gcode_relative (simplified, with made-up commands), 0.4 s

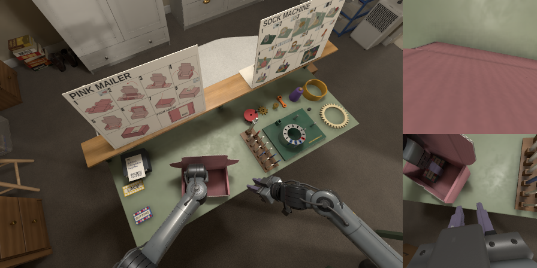R 310 -221 136, 28 43 -86, 70 -70 -13, 30. L 342 18 25, 0 0 -100, 5 -100 0, 64. Base. Head 0 68. Camera 217 0 944, 37 0 -93, 0 -100 0

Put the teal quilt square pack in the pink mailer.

T2 G91 G1 X-0.3 Y-0.1 Z-5.4 A0.0 B0.0 C0.0 S76.4
